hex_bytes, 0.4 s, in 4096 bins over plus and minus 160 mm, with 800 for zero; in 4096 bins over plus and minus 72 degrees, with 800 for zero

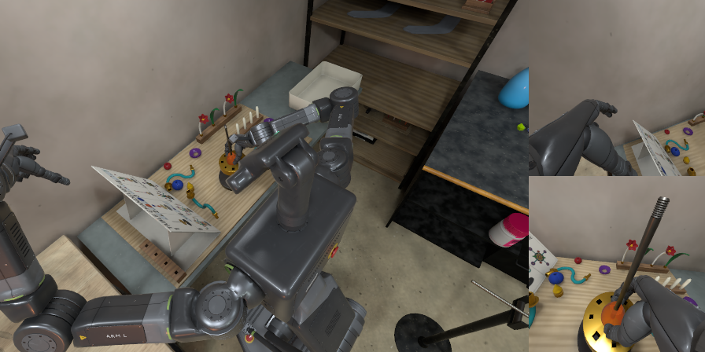R -172 879 748, -36 91 -20, -50 -1 86, 37, tips 15 19 124, 23 70 125, 7 72 125, -10 43 56, -22 42 51. L -520 491 403, 15 88 45, 80 16 -58, 96, tips 15 12 123, 23 -106 124, 6 -106 125, -10 -40 66, -22 -39 60. Base. Camera 1876, -4 80 59, 100 4 0

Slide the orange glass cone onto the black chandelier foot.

7FD8057E080080080096B7F872B82780B86581380888181C800800800800800800800800800800800800000800800800800800800800800800800800800800800800800800800
